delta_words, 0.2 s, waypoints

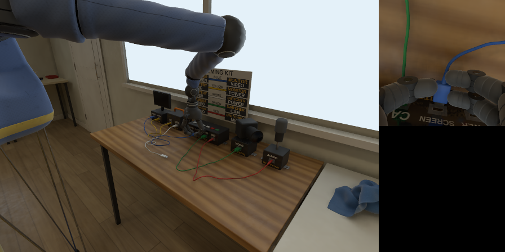R 19 504 1080, 3 100 1, -80 2 60, 11, tips 0 -17 159, 15 13 159, -15 18 161. Base. Camera 540, 0 38 92, 100 1 0

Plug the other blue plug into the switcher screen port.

R right 4 away 4 close 11t500512493i500494497m500487494 B500500500
